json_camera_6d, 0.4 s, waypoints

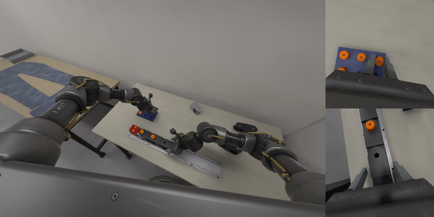R 48 230 688, -46 35 82, 43 -71 55, 74. L -71 17 865, 23 21 95, 88 38 -30, 24. Base. Camera 745, 0 -62 -79
{"right": {"position": [0.048, 0.230, 0.688], "rotation": [-0.777, -0.605, -0.174, 0.432, -0.714, 0.552], "gripper": 0.074}, "left": {"position": [-0.071, 0.017, 0.865], "rotation": [0.426, -0.900, 0.095, 0.875, 0.383, -0.296], "gripper": 0.024}, "base": [0.000, 0.000, 0.000]}

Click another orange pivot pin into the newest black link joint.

{"right": {"position": [0.079, 0.192, 0.656], "rotation": [-0.653, -0.755, -0.060, 0.652, -0.601, 0.462], "gripper": 0.082}, "left": {"position": [-0.052, 0.055, 0.786], "rotation": [0.442, -0.892, 0.089, 0.865, 0.398, -0.307], "gripper": 0.012}, "base": [0.000, 0.000, 0.000]}
